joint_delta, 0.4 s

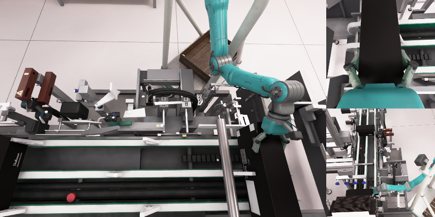R joints -61 40 95 -12 -89 11, 724 670 1036, 52 52 -68, 71 -71 0, 87. Camera 1071 418 1650, -28 -24 -93, -70 71 3

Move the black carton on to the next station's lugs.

R500543507500452490496
